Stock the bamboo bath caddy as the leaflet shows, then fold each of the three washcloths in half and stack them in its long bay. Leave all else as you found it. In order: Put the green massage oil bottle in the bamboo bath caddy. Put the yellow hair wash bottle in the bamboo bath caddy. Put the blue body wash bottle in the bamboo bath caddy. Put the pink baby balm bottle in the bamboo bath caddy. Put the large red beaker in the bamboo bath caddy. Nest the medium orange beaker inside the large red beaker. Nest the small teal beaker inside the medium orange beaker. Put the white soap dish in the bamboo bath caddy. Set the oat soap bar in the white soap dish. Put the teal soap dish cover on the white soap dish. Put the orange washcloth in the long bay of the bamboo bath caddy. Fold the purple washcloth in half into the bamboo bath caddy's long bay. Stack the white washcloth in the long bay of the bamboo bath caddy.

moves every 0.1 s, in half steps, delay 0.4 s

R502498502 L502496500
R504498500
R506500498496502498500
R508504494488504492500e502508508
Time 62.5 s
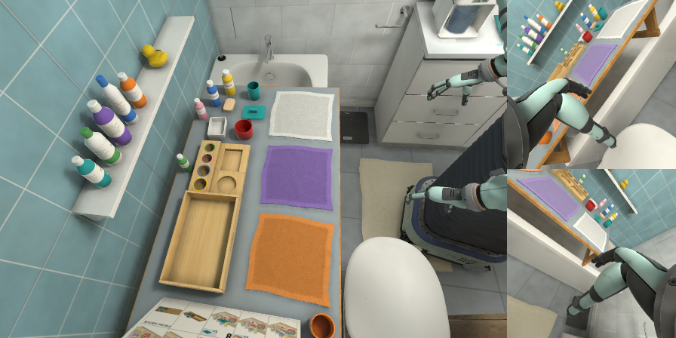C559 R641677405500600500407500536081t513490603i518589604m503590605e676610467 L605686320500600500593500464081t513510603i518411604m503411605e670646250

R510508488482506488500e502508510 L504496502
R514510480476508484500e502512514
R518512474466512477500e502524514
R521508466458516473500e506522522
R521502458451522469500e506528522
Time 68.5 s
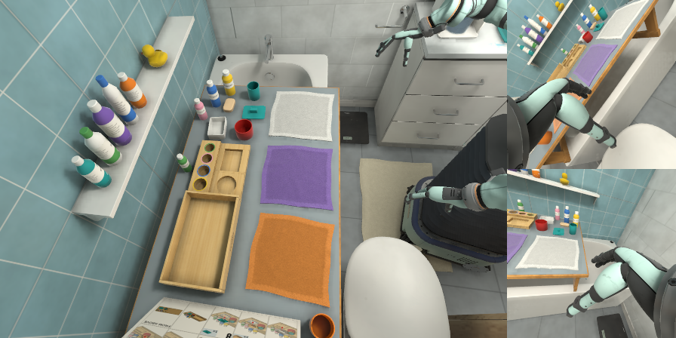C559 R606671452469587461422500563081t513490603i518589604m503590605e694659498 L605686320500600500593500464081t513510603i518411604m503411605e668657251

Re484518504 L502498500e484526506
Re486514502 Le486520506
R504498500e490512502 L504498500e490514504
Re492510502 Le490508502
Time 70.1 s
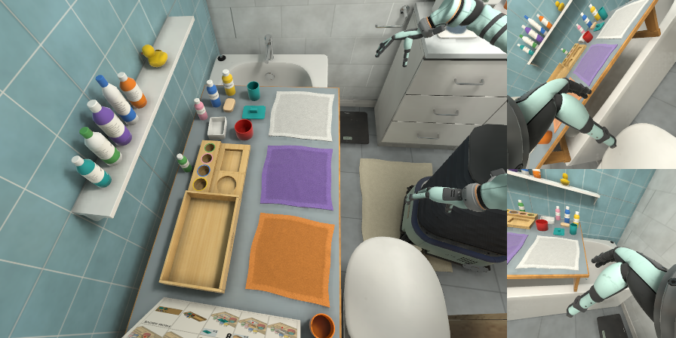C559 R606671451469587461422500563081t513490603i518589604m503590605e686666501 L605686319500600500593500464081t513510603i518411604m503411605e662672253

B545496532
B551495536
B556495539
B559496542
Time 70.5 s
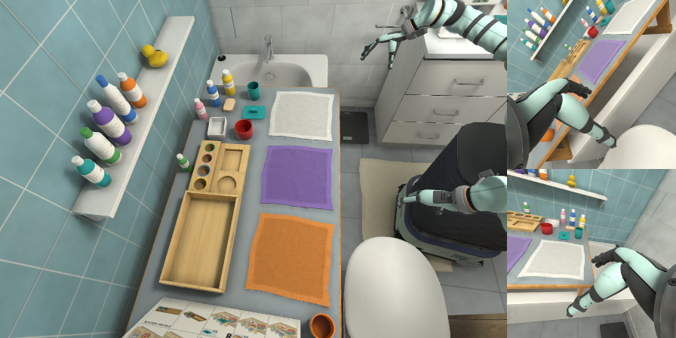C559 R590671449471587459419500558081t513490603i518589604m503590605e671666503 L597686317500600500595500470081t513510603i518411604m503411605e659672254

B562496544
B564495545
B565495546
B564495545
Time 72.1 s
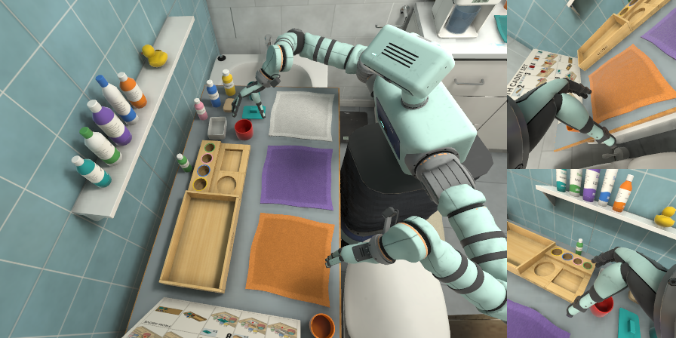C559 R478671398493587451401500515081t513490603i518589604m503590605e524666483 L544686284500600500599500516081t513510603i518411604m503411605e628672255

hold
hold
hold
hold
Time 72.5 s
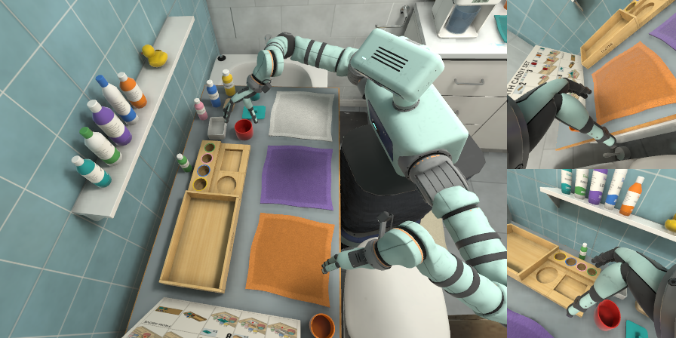C559 R473671394494587450401500512081t513490603i518589604m503590605e515666479 L542686281500600500598500519081t513510603i518411604m503411605e626672255

hold
hold
hold
hold
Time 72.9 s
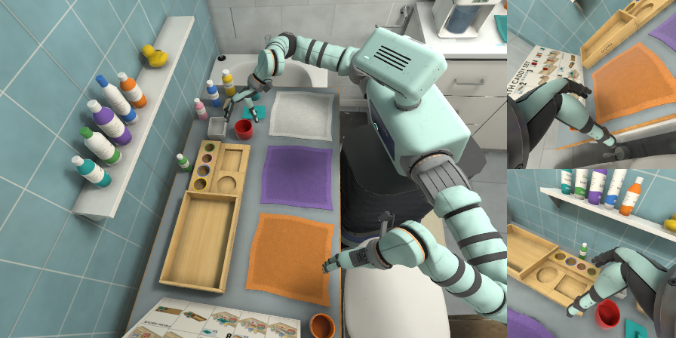C559 R474671394494587450401500513081t513490603i518589604m503590605e516666479 L542686281500600500598500518081t513510603i518411604m503411605e626672255

R492500500t500502501i500498501m500497500
R478504500t500508501i500492501m500492500
R460510497498498500500t500511501i500489501m500488500
R446514495t500507500i500495500m500490500
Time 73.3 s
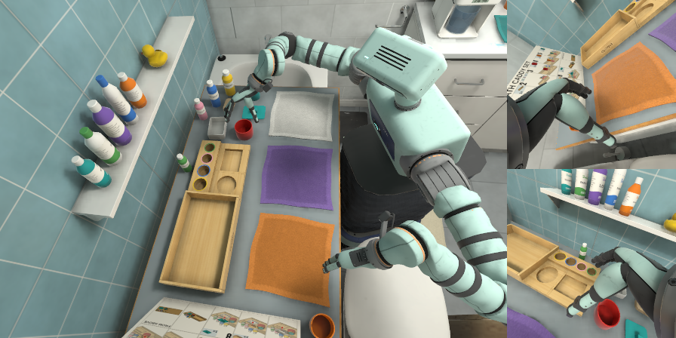C559 R474671394494587450401500513081t513490603i518589604m503590605e516666479 L542686281500600500598500518081t513510603i518411604m503411605e626672255

R436516493498498502500t500505500i500496500m500495500
R432518493t500504500i500498500m500499500
R432518493500498502500t500511501i500492501m500497500
R432518493498498502500t500502500i500499500m500499500
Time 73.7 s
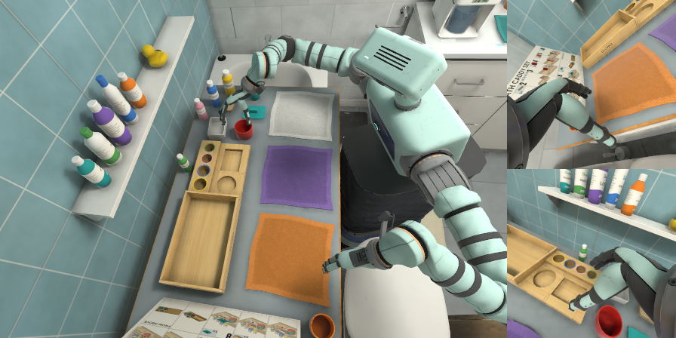C559 R467673394495586450401501512069t513498605i518580606m503581605e515668477 L542686281500600500598500519081t513510603i518411604m503411605e626672255

R432518493498498502500t500499500i500500499
R432518493498498502500i500502499
R432516493498498502500
R432516493498498502500
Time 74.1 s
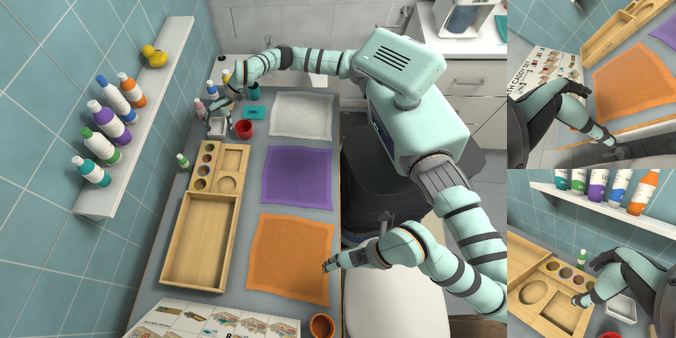C559 R451677392496586449400501510058t513505605i518575606m503577605e512673471 L542686281500600500598500519081t513510603i518411604m503411605e626672255

R432516493
R432516493498498502500
R434514493
R438514495
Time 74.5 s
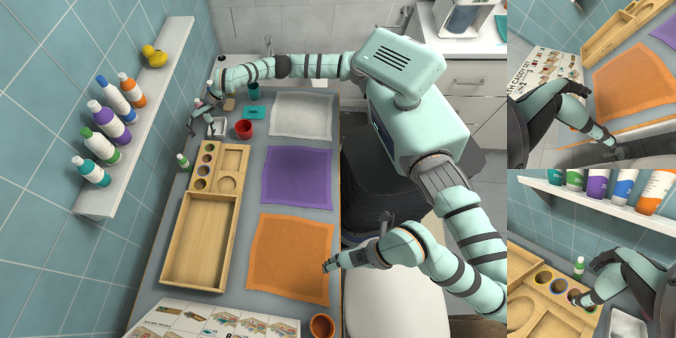C559 R438681390497586448400501508061t513503605i518577605m503576605e509675461 L542686281500600500598500519081t513510603i518411604m503411605e626672255

R454510497500500504500
R476504498
R492498500498500502500
R500496502
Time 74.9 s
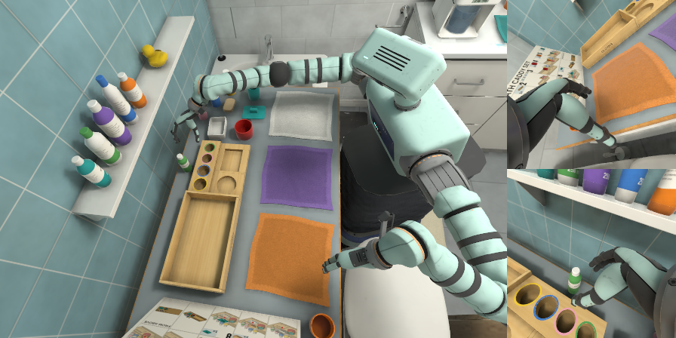C559 R421686388498585447400501506061t513502605i518577605m503576605e507673448 L542686281500600500598500519081t513510603i518411604m503411605e626672255

hold
hold
hold
hold
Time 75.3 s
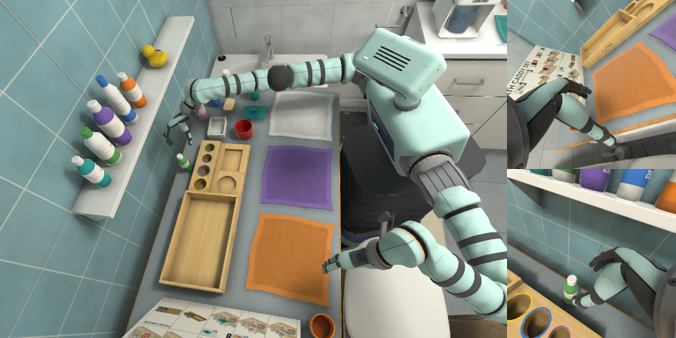C559 R415688387498585447400500505061t513502605i518577605m503577605e507667437 L542686281500600500598500519081t513510603i518411604m503411605e626672255

R508498504
R510498504
R508496504
hold
hold
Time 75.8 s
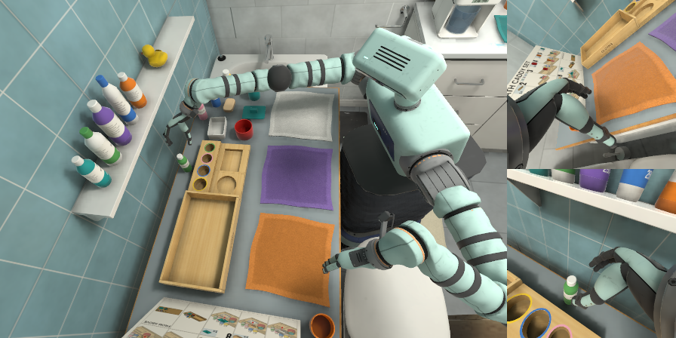C559 R415688387497585447400500505061t513502605i518577605m503576605e507667436 L542686281500600500598500519081t513510603i518411604m503411605e626672255

hold
R506500502500502500500
R506504500498506500500
R504510498494512502500
R504514496490514502500
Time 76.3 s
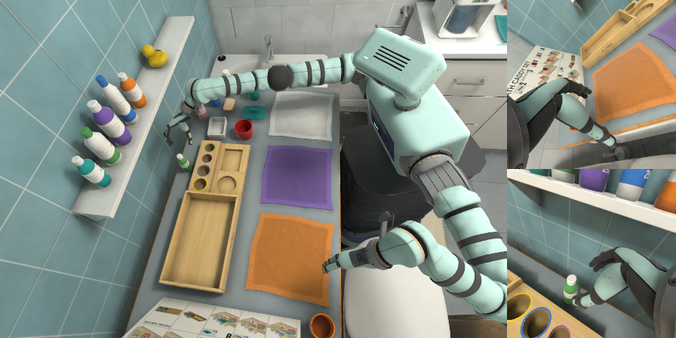C559 R415688388497585447400500505061t513502605i518577605m503576605e507668438 L542686281500600500598500518081t513510603i518411604m503411605e626672255

R504516496490516502500
R504518496490518502500
R502518492490518504500
R502518492490518504500
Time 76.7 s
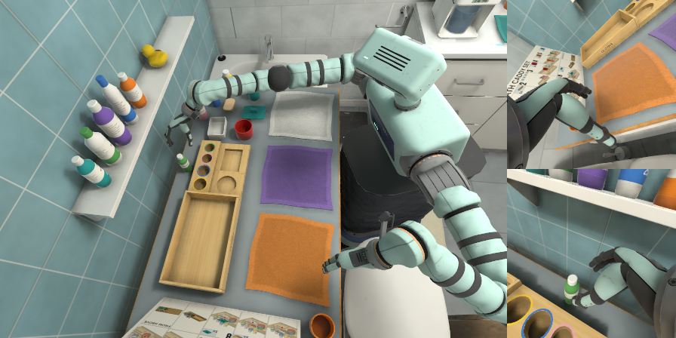C559 R415689387494584446401500510061t513502605i518577605m503577605e507670439 L542686281500600500598500519081t513510603i518411604m503411605e626672255

R504518492490518502500
R502516494490518502500
R502520492490516502500
R500522490492514502500
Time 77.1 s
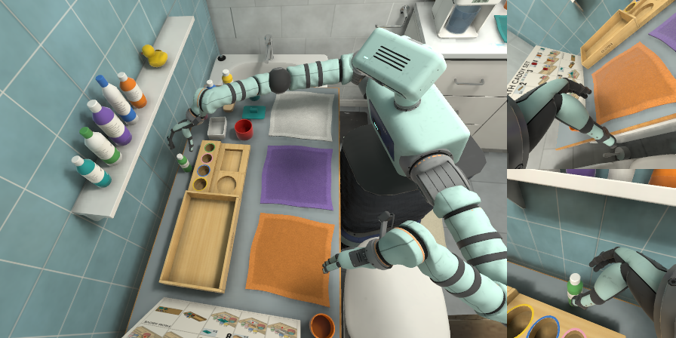C559 R415694385485579441403499523061t513502605i518577605m503577605e507676443 L542686281500600500598500518081t513510603i518411604m503411605e626672255

R498526490
R498528490
R500522492
R500510496
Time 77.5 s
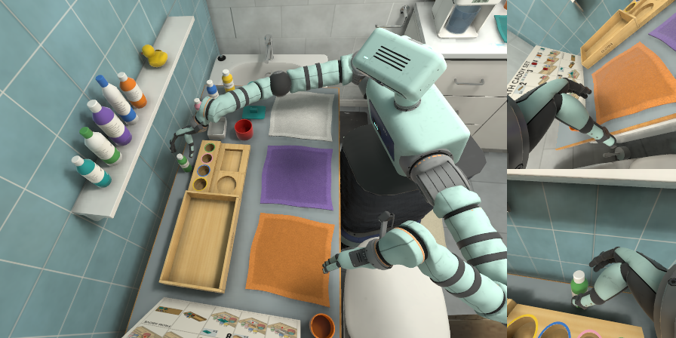C559 R414698383476574438407500536061t513502605i518577605m503577605e508681443 L542686281500600500598500519081t513510603i518411604m503411605e626672255

R502502498
R504498500
hold
hold
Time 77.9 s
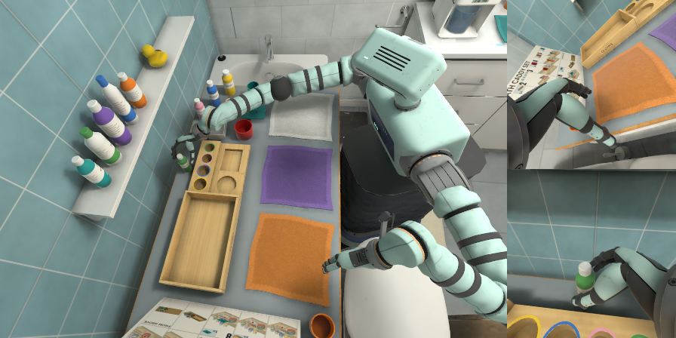C559 R413704380473573437408500539061t513502605i518577605m503577605e508683440 L542686281500600500598500519081t513510603i518411604m503411605e626672255

hold
hold
hold
R502496502
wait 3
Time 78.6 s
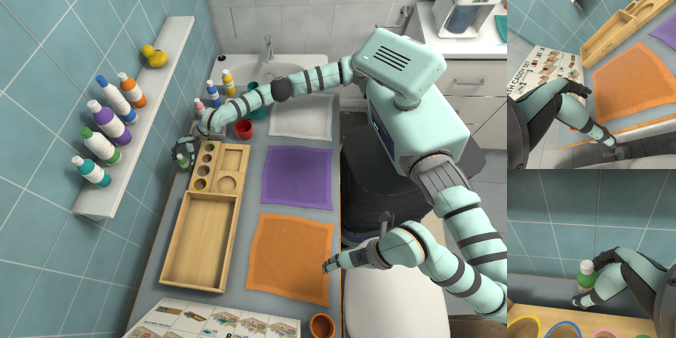C559 R413705379473573437408500539061t513502605i518577605m503576605e508683439 L542686281500600500598500518081t513510603i518411604m503411605e626672255

Rt500504500i500494500m500495500
hold
Rt500504500i500494500m500495500
Rt500504500i500494500m500495500
Rt500504500i500494500m500495500
Rt500504500m500495500
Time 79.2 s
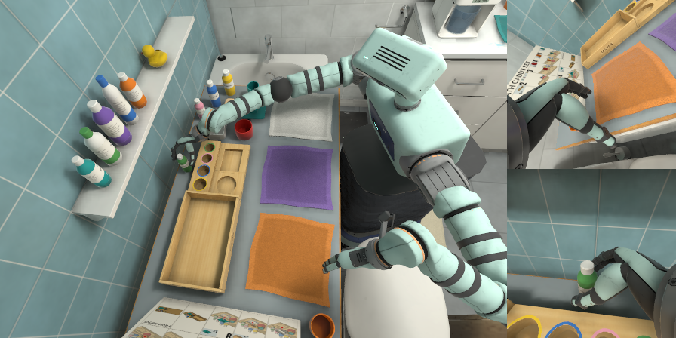C559 R413705379473573437408500539060t513503605i518576605m503576605e508683439 L542686281500600500598500519081t513510603i518411604m503411605e626672255

Rt500504500i500495500m500495500
Rt500504500i500495500m500495500
Rt500504500m500495500
Rt500504500i500496500m500495500
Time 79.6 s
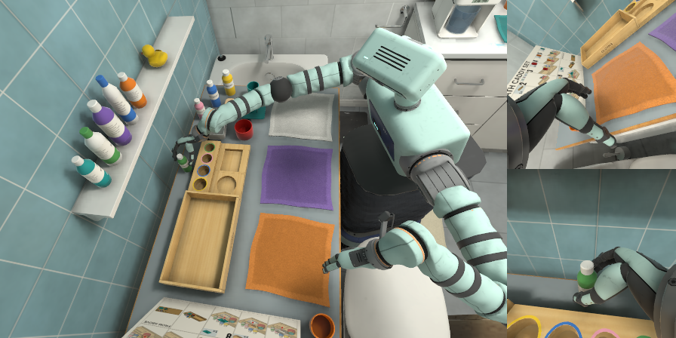C559 R413705379473573437408500539048t513508605i518567605m504569605e508683439 L542686281500600500598500518081t513510603i518411604m503411605e626672255

Rt500504500i500496500m500495500
Rt500505500i500496500m500495500
Rt500505500i500496500m500495500
Rt499500500i500501500m500497500
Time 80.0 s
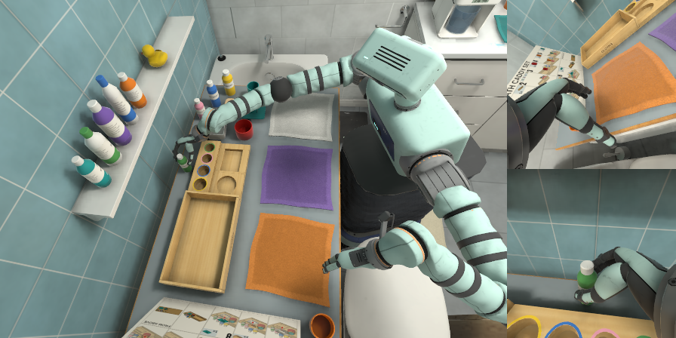C559 R413705379473573437408500539039t513512605i518562605m504564605e508683439 L542686281500600500598500519081t513510603i518411604m503411605e626672255

Rt500505499i500498499m500499499
Rt500511498i500495499m500498499
Rt501516497i500492498m500496498
Rt501514497
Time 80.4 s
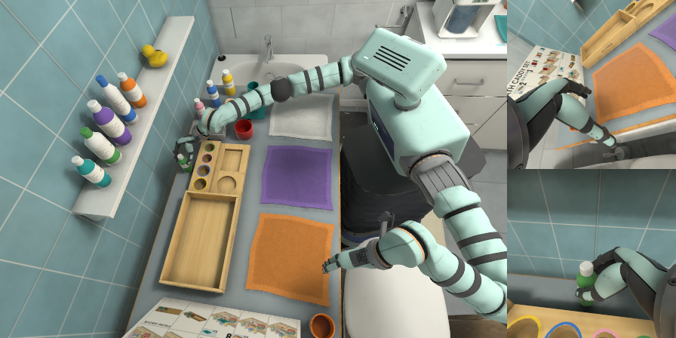C559 R413705379473573437408500539030t513515605i518558605m504558606e508683439 L542686281500600500598500519081t513510603i518411604m503411605e626672255

Rt501514497i499491498m500494498
hold
hold
Rt500509498i500494499m500495499
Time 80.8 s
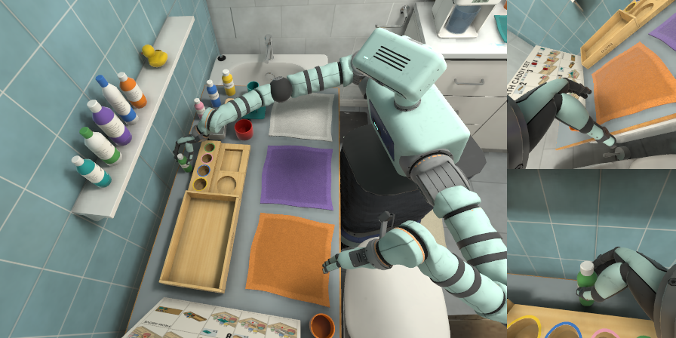C559 R413705379473573437408500539028t513517604i518558605m504558605e508683439 L542686281500600500598500519081t513510603i518411604m503411605e626672255

hold
hold
hold
hold
hold
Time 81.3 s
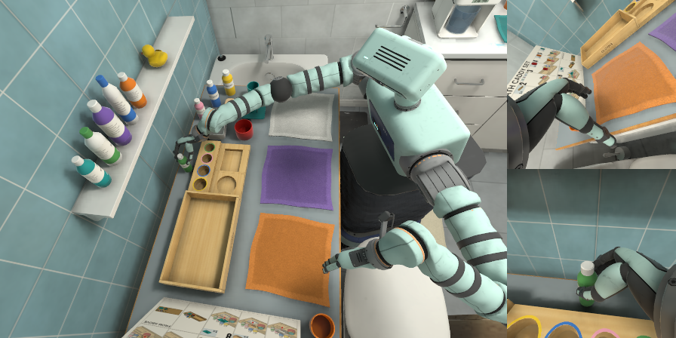C559 R413705379473573437408500539028t513517604i517557605m503558605e508683439 L542686281500600500598500519081t513510603i518411604m503411605e626672255

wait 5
R504488504
R504478504
R504464504
R504452504
R510448506
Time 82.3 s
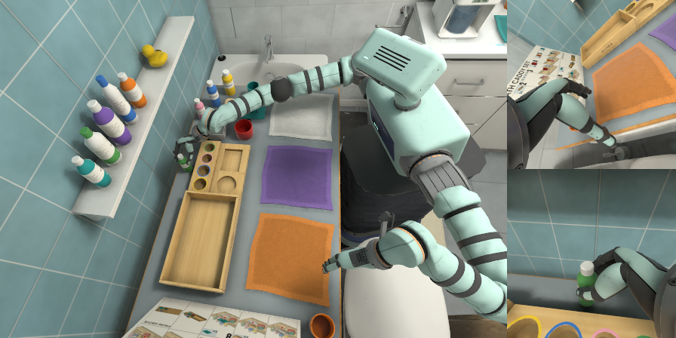C559 R413705379473573437408500539028t513517604i518557605m503558605e508683439 L542686281500600500598500518081t513510603i518411604m503411605e626672255

R516454510t501512498i500493498
R524466520t501514497i500492498m501495498
R532478529e499506546
R537488533i499492498e503512556
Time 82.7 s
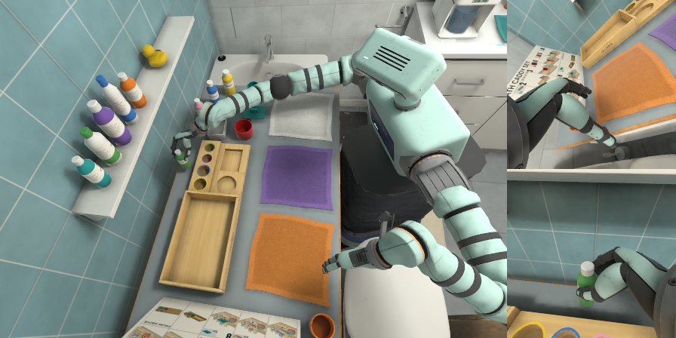C559 R413697380473573437408500539028t513517604i518557605m503558605e508680439 L542686281500600500598500519081t513510603i518411604m503411605e626672255

R543494535e507518556
R547496535e509518556
R547496535
R545498537
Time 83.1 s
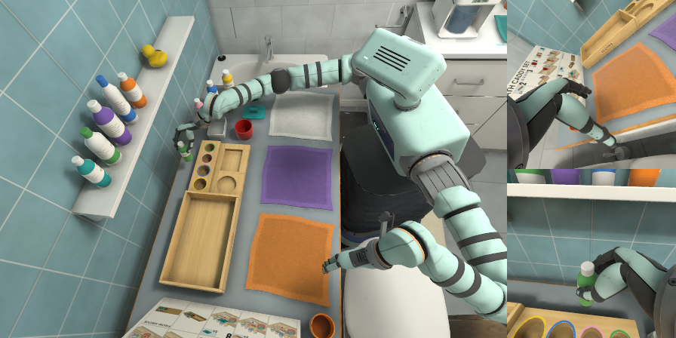C559 R418691384473573437408500539028t513517604i518557605m504558605e508680447 L542686281500600500598500518081t513510603i518411604m503411605e626672255

R543498537
R539504531
R532508525
R520512516
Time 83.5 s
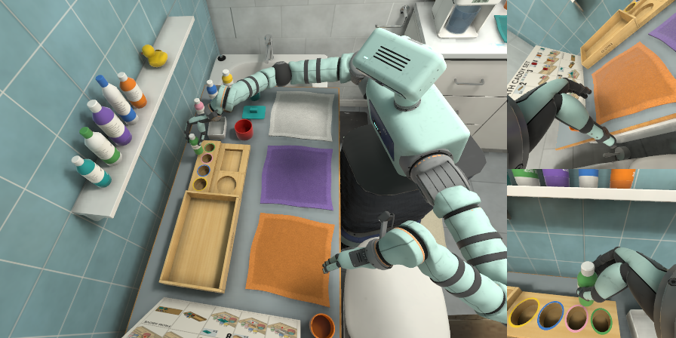C559 R428691391473573438408499539028t513517604i517557605m504558605e510684460 L542686281500600500598500518081t513510603i518411604m503411605e626672255

R508514506
R502508502
hold
hold
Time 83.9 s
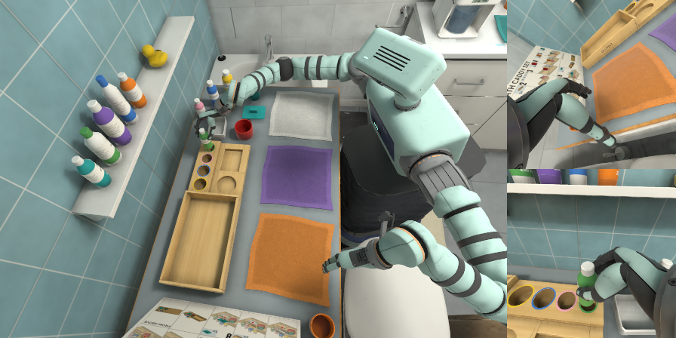C559 R435693397473573437408500539028t513517604i517557605m504558605e513686470 L542686281500600500598500518081t513510603i518411604m503411605e626672255

hold
R502498502
R500500502
R500502502
R502504502
R502506502
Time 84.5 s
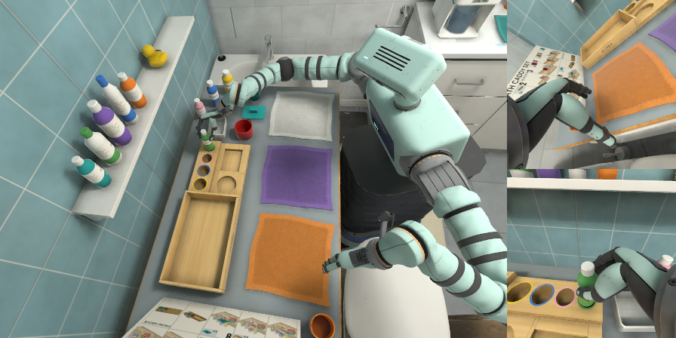C559 R436695397473573437408500539028t513517604i517557605m504558605e514687471 L542686281500600500598500518081t513510603i518411604m503411605e626672255

R502508502t502514497
R502508502
R502508502
R502508502
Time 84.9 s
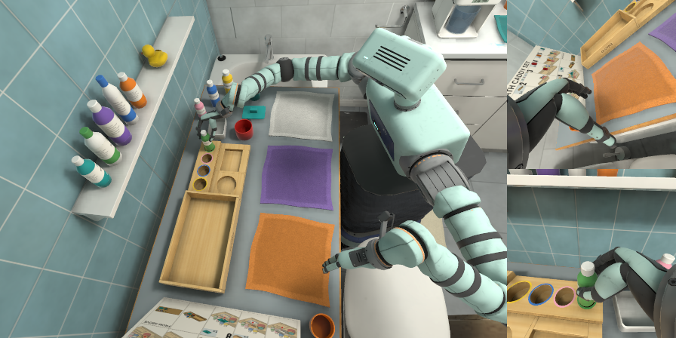C559 R435696397473573437408500539028t513517604i517557605m504558605e514688471 L542686281500600500598500518081t513510603i518411604m503411605e626672255

R502506502
R502506502
R502508502
R504508502
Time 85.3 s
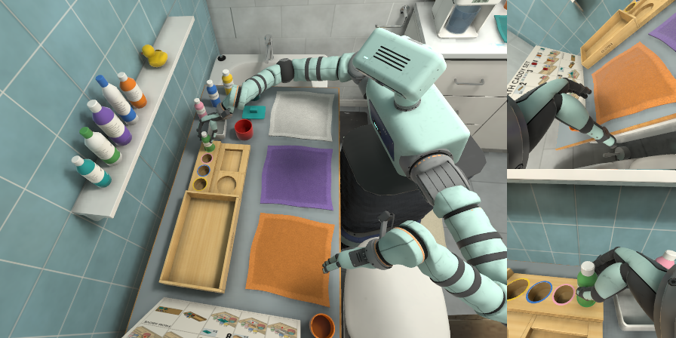C559 R435698397473573437408500539028t513517604i517557605m504558605e514689471 L542686281500600500598500518081t513510603i518411604m503411605e626672255

R504508502t501510499i500494499m500496499
R502506502
R502506502
R502504502t501510498
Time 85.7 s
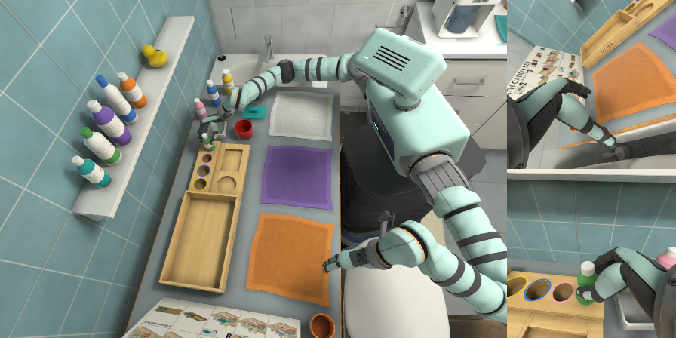C559 R435701398473573437408500539028t513517604i517557605m504558605e515691471 L542686281500600500598500518081t513510603i518411604m503411605e626672255

R502500500
hold
R502500502
hold
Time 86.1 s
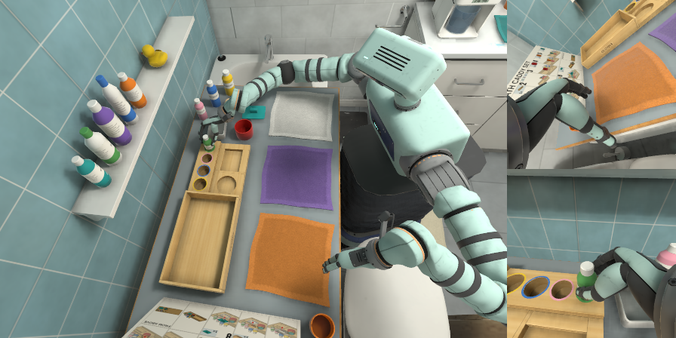C559 R435703398473573437408500539028t514517605i518557605m504558605e515692471 L542686281500600500598500519081t513510603i518411604m503411605e626672255

Rt500512498i499493498
Rt500510498i500494498
Rt500503500i500498500m500499500
Rt500499500i500501500m500501500
Rt500499500i500502500m500502500
Rt500498500i500502500m500502500
Rt500498500i500503500m500503500
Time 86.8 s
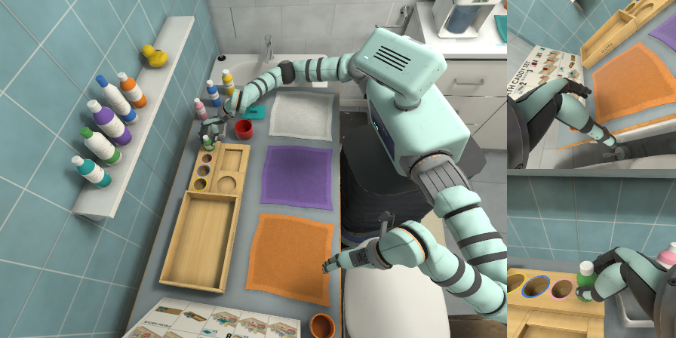C559 R435703397473573437408500539028t514517605i518557605m504558605e515692471 L542686281500600500598500518081t513510603i518411604m503411605e626672255

Rt500494500i500507500m500507500
Rt499490500i500512500m500512500
Rt499486500i500516500m500515500
Ri500513500m500513500
Rt500494500
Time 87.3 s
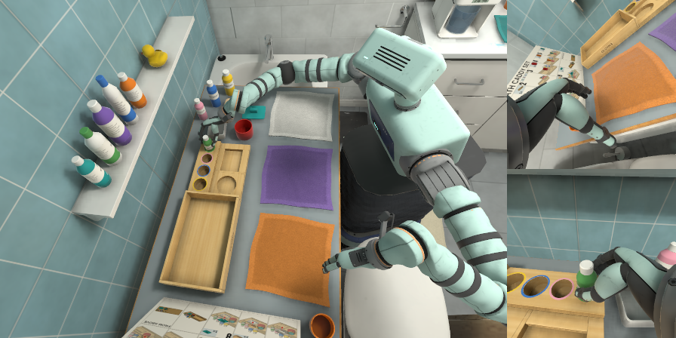C559 R435704397473573437408500539033t514514605i518560605m504560605e515692471 L542686281500600500598500518081t513510603i518411604m503411605e626672255

hold
hold
hold
hold
